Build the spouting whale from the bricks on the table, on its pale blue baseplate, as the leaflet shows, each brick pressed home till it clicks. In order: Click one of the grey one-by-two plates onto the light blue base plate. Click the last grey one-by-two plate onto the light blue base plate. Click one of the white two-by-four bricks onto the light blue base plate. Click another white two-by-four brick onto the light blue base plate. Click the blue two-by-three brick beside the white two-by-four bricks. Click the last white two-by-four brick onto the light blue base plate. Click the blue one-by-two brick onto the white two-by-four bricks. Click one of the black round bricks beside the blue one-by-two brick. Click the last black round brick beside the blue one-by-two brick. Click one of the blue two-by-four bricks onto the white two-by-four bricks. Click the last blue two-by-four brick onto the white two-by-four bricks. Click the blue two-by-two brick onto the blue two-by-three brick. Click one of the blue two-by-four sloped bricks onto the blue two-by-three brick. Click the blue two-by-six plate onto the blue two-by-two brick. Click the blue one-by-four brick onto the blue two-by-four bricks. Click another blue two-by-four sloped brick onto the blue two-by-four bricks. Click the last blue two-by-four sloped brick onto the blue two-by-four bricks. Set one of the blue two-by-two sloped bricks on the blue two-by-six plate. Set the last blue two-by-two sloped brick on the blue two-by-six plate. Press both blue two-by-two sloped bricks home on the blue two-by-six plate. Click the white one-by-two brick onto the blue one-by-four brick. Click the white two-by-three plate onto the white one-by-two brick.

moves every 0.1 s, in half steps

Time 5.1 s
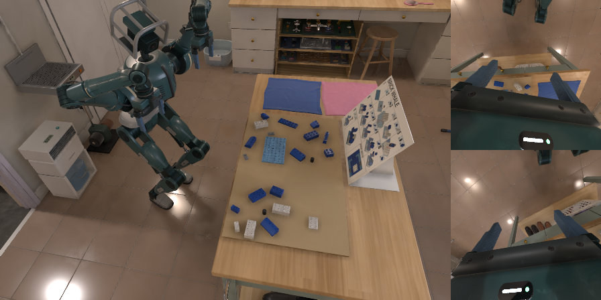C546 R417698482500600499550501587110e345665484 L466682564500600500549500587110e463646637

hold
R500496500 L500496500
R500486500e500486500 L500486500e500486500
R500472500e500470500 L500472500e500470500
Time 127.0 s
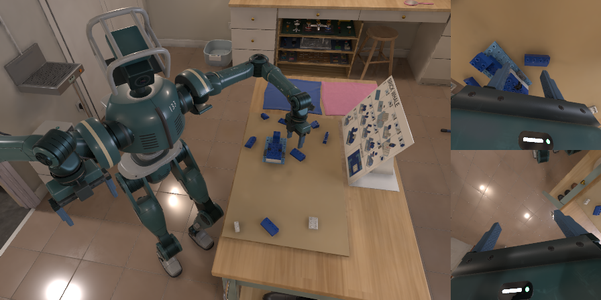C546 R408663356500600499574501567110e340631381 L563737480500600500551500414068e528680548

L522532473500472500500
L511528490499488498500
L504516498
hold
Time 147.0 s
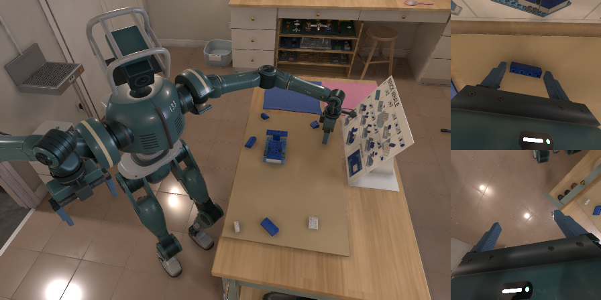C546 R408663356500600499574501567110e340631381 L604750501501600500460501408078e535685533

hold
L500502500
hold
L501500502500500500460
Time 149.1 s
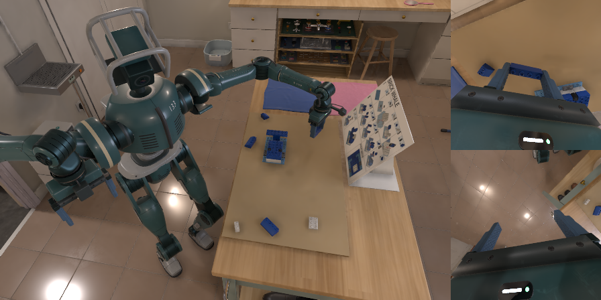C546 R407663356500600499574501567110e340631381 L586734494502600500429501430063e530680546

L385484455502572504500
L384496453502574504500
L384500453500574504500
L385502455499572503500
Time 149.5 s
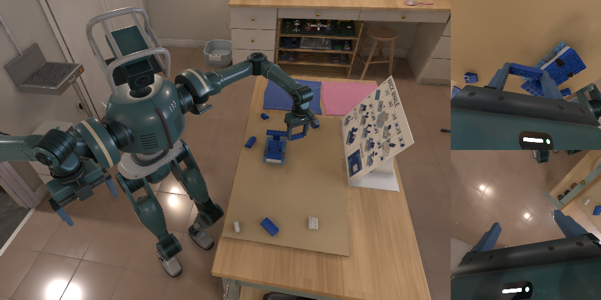C546 R408663356500600499574501567110e340631381 L562732485501600500403501476063e526679551

L393502458499566503500
L412506464499554503500
L435512473499542503500
L462518483501526502500
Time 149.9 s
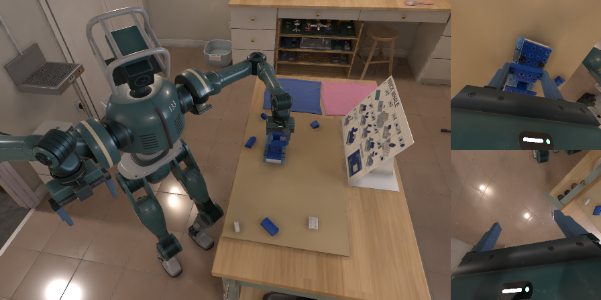C546 R407663356500600499574501567110e340631381 L543733478501600500401501517063e526679552

L483522493
hold
hold
L500500500
hold
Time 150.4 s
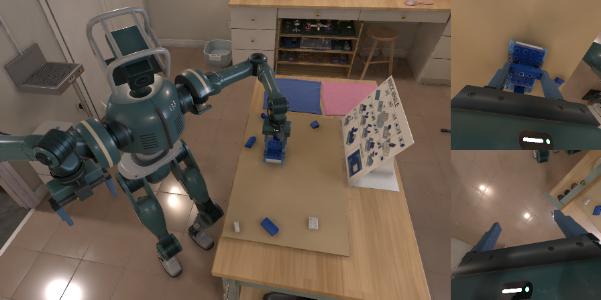C546 R407663356500600499574501567110e340631381 L540736477500600500402500521063e526680551

L500500500500502500500
hold
hold
L500506500498500501500
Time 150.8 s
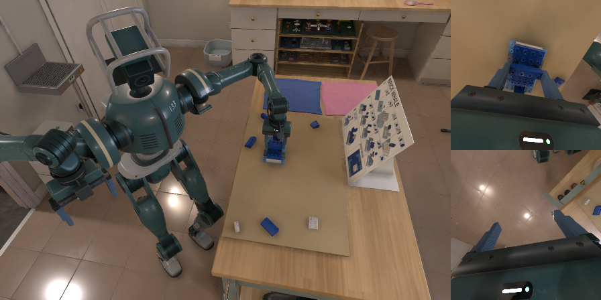C546 R407663356500600499574501567110e340631381 L540736477500600500402500522063e526680551

L500512500
L501512502
L501510502
L500506500
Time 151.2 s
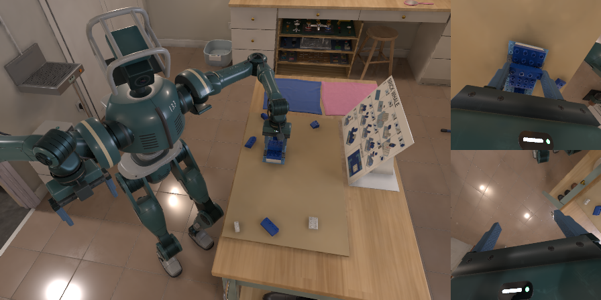C546 R407663356500600499574501567110e340631381 L541738477500600499402500522063e526680551

hold
hold
L501502497
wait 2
L502502499497500499500
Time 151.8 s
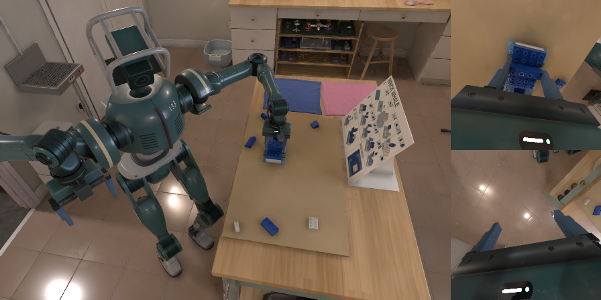C546 R407663356500600499574501567110e340631381 L541739477500600500402500522063e526680551

L500504500
hold
L500508500
L500514500
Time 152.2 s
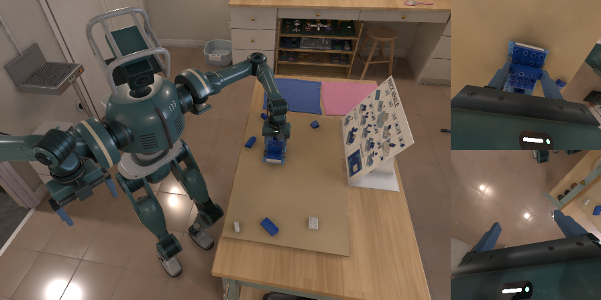C546 R407663356500600499574501567110e340631381 L541739477501600499402501522063e526680552

L500518500
L502520499
L502518499501500502500
L500518500
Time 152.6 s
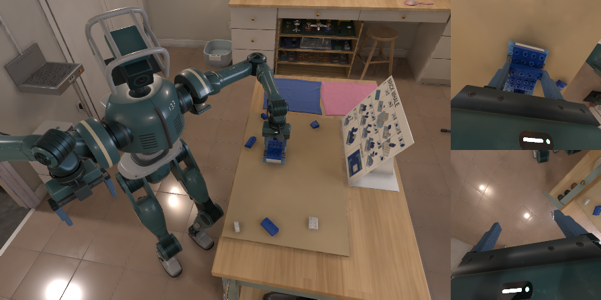C546 R407664356500600499574501567110e340631381 L540739477501600499402501522063e526680551

hold
hold
L500510500
L500502500500500500510
L500502500500498500509
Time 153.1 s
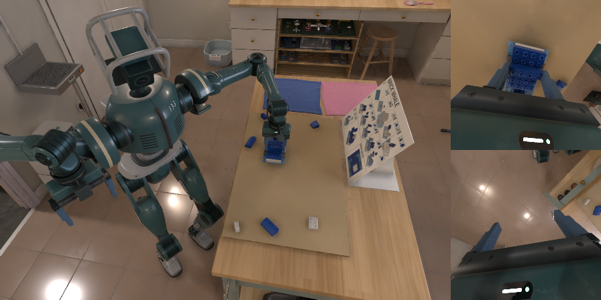C546 R407664356500600499574501567110e340631381 L540740477501600499402501522069e526680551

hold
hold
L500498500
hold
hold
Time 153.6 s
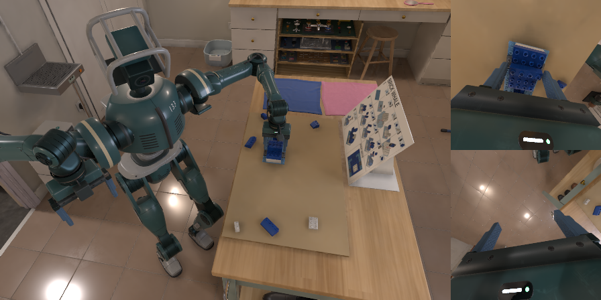C546 R408663356500600499574501567110e340631381 L540740477501600499402501521072e526680551

hold
L499486498500502500500
L498472492
L496462471500506500500
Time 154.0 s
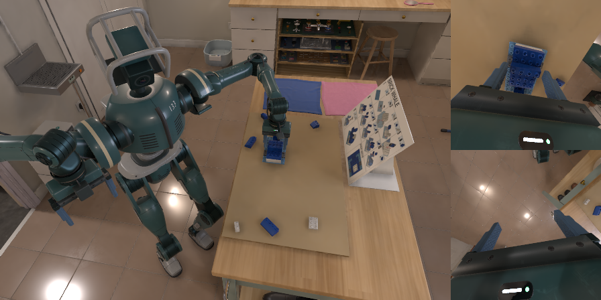C546 R407663356500600499574501567110e340631381 L540736476501600499402501522072e526680551

L492464444500514500500e534502451
L485478409501522502500e550502418
L481492384500526500506e554510385
L480498369500530500500e549512372
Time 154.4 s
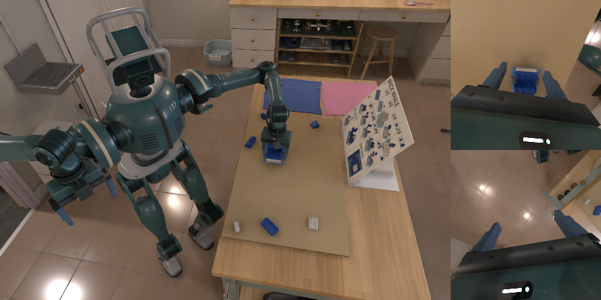C546 R407664356500600499574501567110e340631381 L537731455500600499407501538078e535681535

L477502366500532500500e537514365
L479500365500532500500e524508362
L479502365500530500500
L479500365500530500500
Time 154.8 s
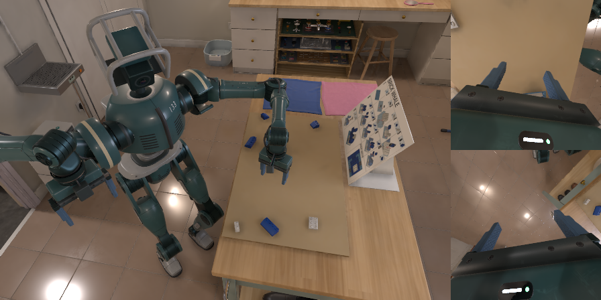C546 R408663356500600499574501567110e340631381 L532731426499600500419500558078e541683505

L477500366499532498500
L479504365499532498500
L480512369497530499500
L482532390498526501500
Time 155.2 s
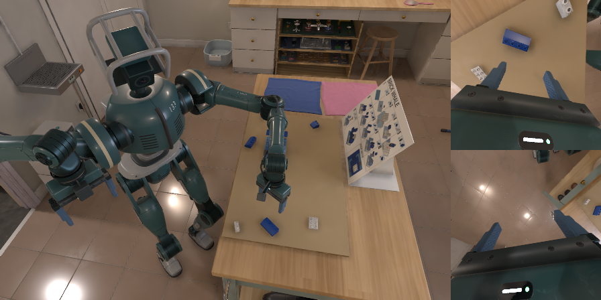C546 R407663356500600499574501567110e340631381 L527733398499600500434500575078e535683476

L487550417499520498500
L495552451499512498500
L500540478497506499500
L504522494
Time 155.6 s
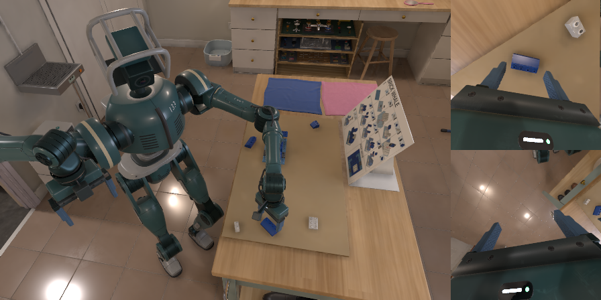C546 R408663356500600499574501567110e340631381 L525742389500600500440500580078e529687464

hold
hold
hold
hold
L501510502
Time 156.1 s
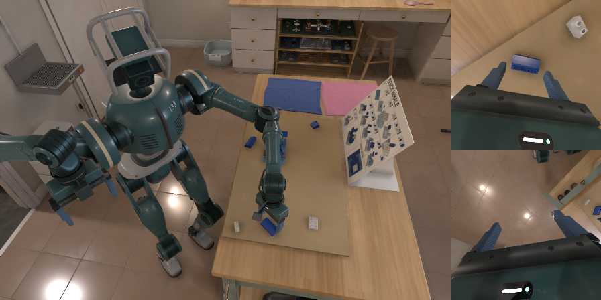C546 R407663356500600499574501567110e340631381 L526743389500600499440501580078e529687465

L501520502
L501530502
L502534499
L500528500
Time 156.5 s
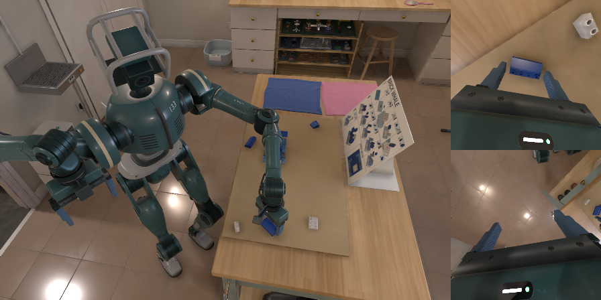C546 R408663356500600499574501567110e340631381 L526749389500600500440500580078e528690465

L500518500
hold
L500502500501500502500
L500500500501500502460
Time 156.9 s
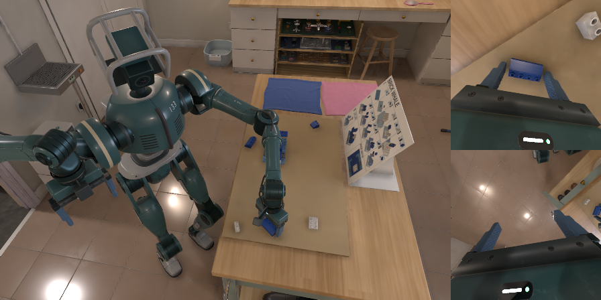C546 R407663356500600499574501567110e340631381 L526751389499600500440500580078e528691465

L500500500500500500460
L500500500500500500460
L500500500500500500460
L500500500500500500490
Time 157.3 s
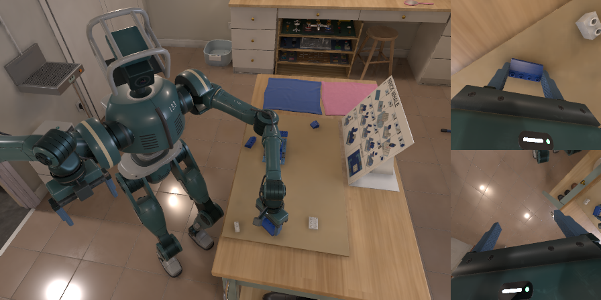C546 R408663356500600499574501567110e340631381 L526751389499600500440500580063e528691465

L500500500500500500490
L500500500500500500490
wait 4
L501488506500498500500
L503472514500496500500
L507446537500490500500
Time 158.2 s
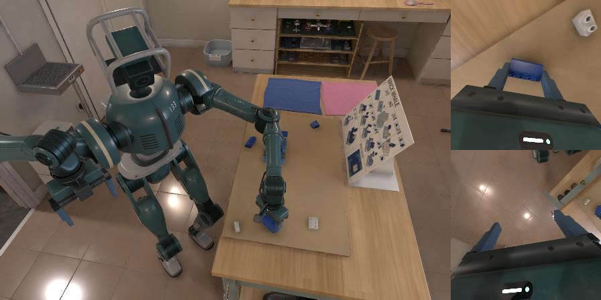C546 R407663356500600499574501567110e340631381 L526746391499600500438500579063e529690466

L509428563500484500500
L513422592500478500500
L517430613502472499500
L520452622503470501500
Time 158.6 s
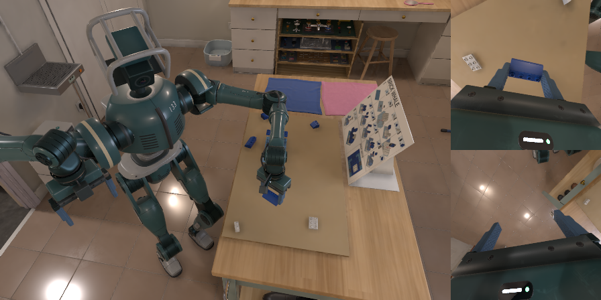C546 R407663356500600499574501567110e340631381 L530731412501600499426501567063e538684484

L519476625503470501500
L520490627501470502500
L520498627501468502500
L520500627503468501500
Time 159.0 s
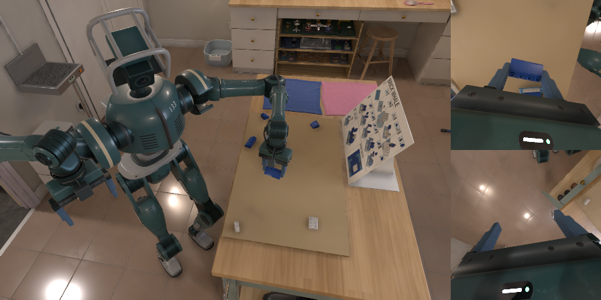C546 R408663356500600499574501567110e340631381 L534729438500600499412501548063e541683510

L519500625503470501500
L518500623501470502500
L518502619500470500500
L514502598502476499500
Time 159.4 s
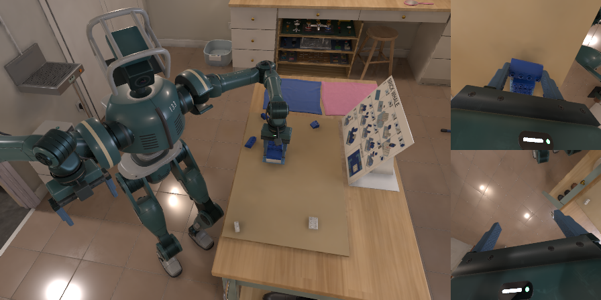C546 R408663356500600499574501567110e340631381 L538729464501600499404501528063e534681536

L509502571503484501500
L505508540503490501500
L503516519
hold
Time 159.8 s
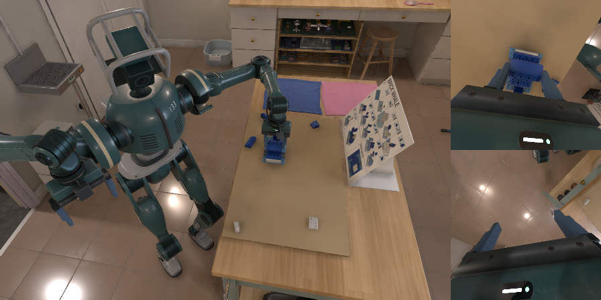C546 R407663356500600499574501567110e340631381 L539731471500600501403500522063e530680546

hold
hold
L500500500
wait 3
L502506499498498501500
L504514498496498500500
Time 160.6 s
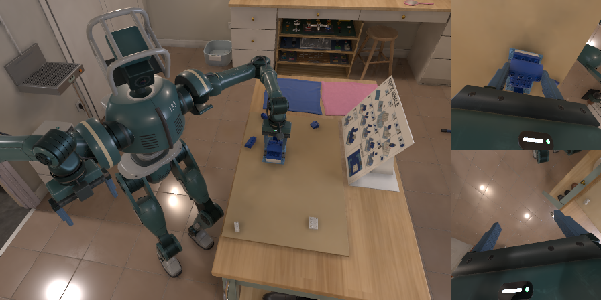C546 R407663356500600499574501567110e340631381 L539732471500600500402500522063e529680546

L502522499
L500524500
L501520502
L502514504
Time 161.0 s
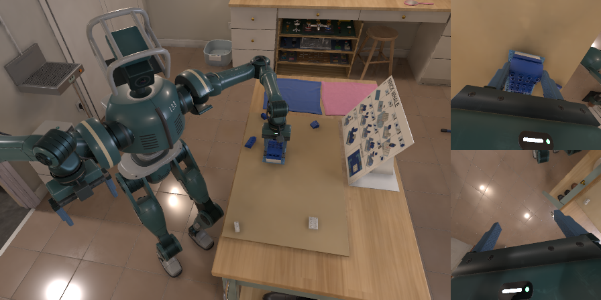C546 R408663356500600499574501567110e340631381 L540737471500600499402501522063e529681547

L500514504
L501514502
L500508500
L500504500
hold
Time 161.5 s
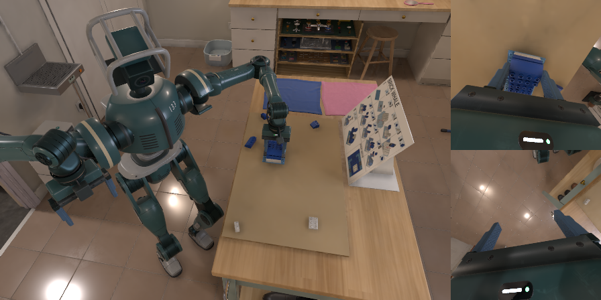C546 R407664356500600499574501567110e340631381 L539738472500600499402500522063e529681547

hold
L502502499
hold
L500502500
L498502501
L498506501
L500512500
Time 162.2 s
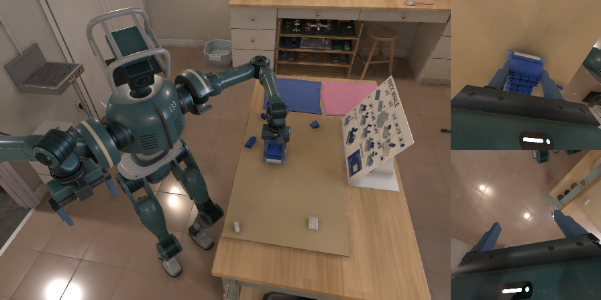C546 R407663356500600499574501567110e340631381 L539739472500600499402501522063e529681547

L502514499
L502518499
L502522499
L500526500
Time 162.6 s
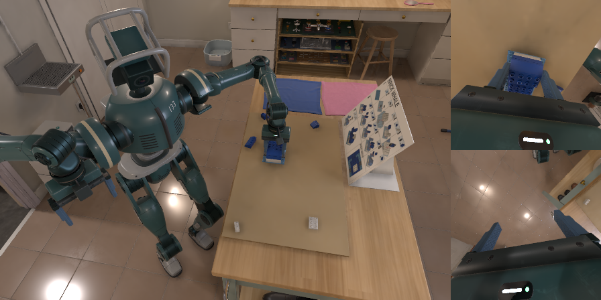C546 R407663356500600499574501567110e340631381 L539739472501600498402501521063e529681547

hold
hold
L502510499
L502502499500500500510
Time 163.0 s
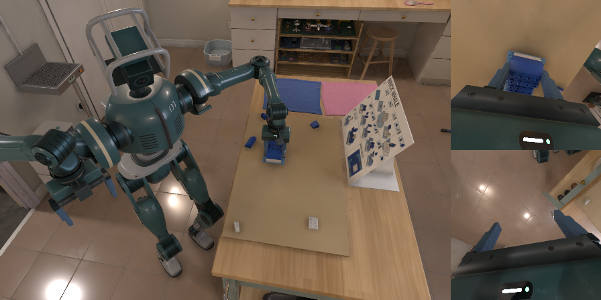C546 R407664356500600499574501567110e340631381 L539740472501600499402501521063e529681547

L500502500500498500509
L500500500
hold
hold
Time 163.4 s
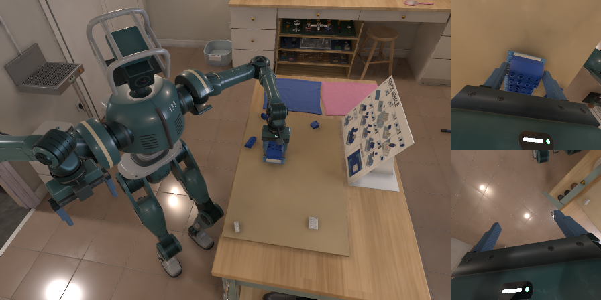C546 R407663356500600499574501567110e340631381 L539740472501600499402501521072e529682547

hold
L499484498
L499466498
L499448498
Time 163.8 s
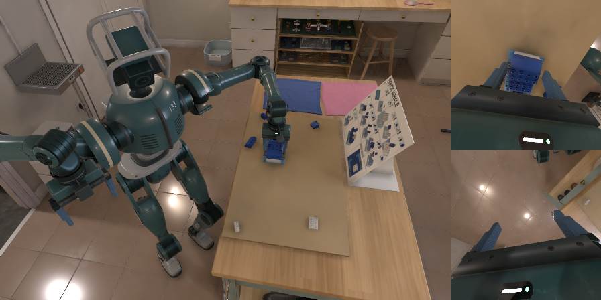C546 R407663356500600499574501567110e340631381 L539735471501600499402501521072e529681547

L502440499
L500454500
L500478500
L500494500
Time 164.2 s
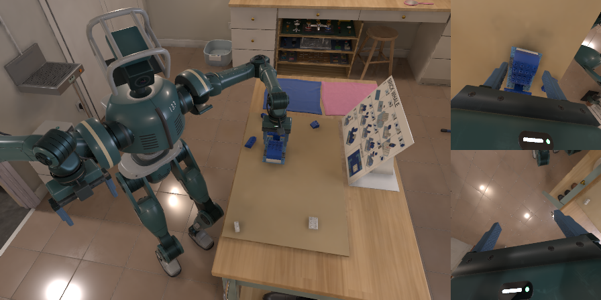C546 R407663356500600499574501567110e340631381 L539727472501600499402501521072e529680547

hold
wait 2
B502496500
B508488501
B514479501
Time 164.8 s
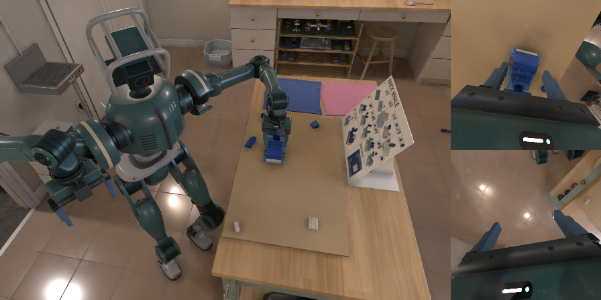C546 R407663355500600499574501567110e339631379 L539727470501600498402501521072e528680545

B518473501
B520470501
B520470501
B519472501
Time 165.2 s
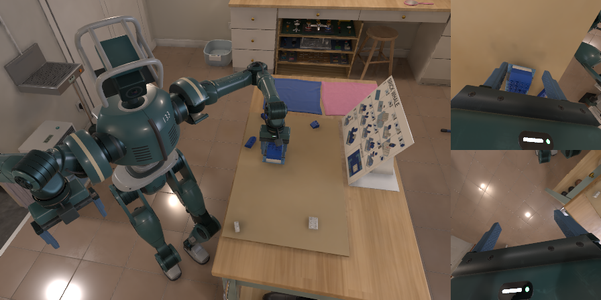C546 R404663340500600499574501567110e336631364 L535727456501600499402501520072e525680531

B516476501
B511483501
B505492500
hold
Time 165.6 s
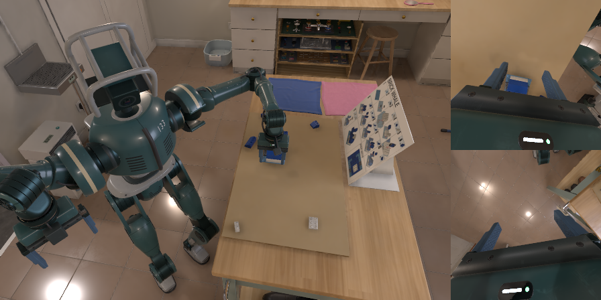C546 R402664330500600500574500568110e334631355 L533727446501600499402501520072e522680522

hold
hold
hold
hold
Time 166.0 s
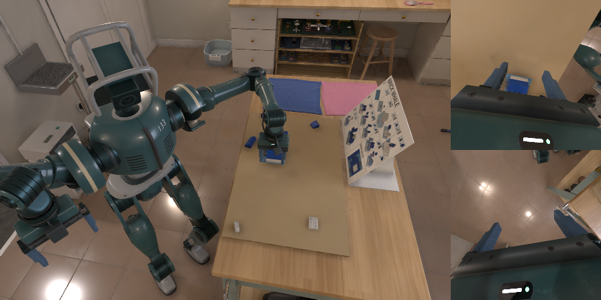C546 R402663331500600499574501567110e334631355 L533727447501600499402501520072e522680522

hold
L495500516500490500500
L487500536500476500500
L477500570500452500500
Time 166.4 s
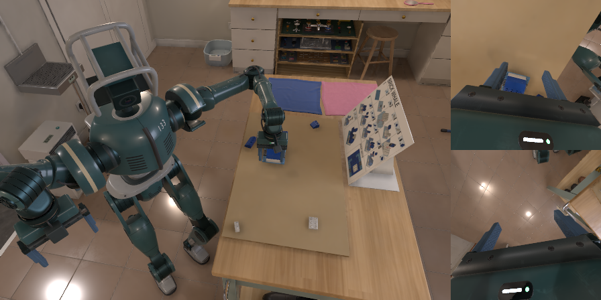C546 R402664331500600499574501567110e334631355 L532727451501600499401501512072e520679526

L468500597500432500506
L461498618501420502500
L457502627501414502500e373474598
L456514630501410502500e356476587
